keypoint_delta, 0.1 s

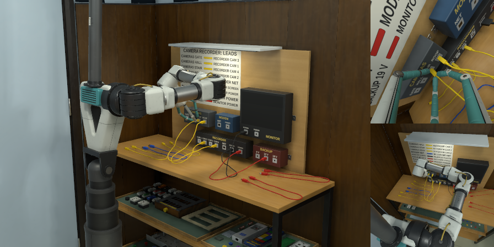R 49 534 2418, 49 72 49, -50 70 -51, 20, tips 0 -14 199, 8 16 199, -8 15 199. Base. Camera 717, 0 23 97, 100 1 0

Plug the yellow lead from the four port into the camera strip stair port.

R509501507495508493510488509t500500500i493488497m507488497 B500500500
